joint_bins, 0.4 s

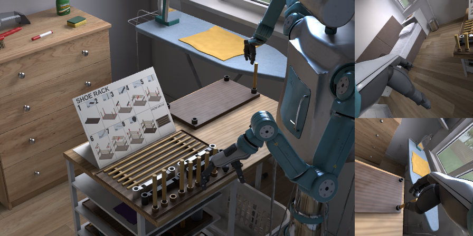R joints 31 122 -101 113 17 -33 145, 63 -686 225, -2 -2 -100, 8 -100 2, 28, tips 15 25 124, 24 68 126, 6 68 125. L joints 23 19 6 124 21 -108 6, 443 310 325, 0 0 -100, -100 0 0, 96, tips 15 12 123, 21 -106 124, 4 -106 125. Torso joints 480. Base. Camera 811 1601 1362, -15 -84 -52, -98 17 0

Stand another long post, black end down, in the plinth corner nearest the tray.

119 111 168 171 131 78 113 82 128 128 128 128 128 128 128 128 128 128 128 128 128 128 127 128 255 128 128 128 128 128 128 128 128 128 128 128 128 128
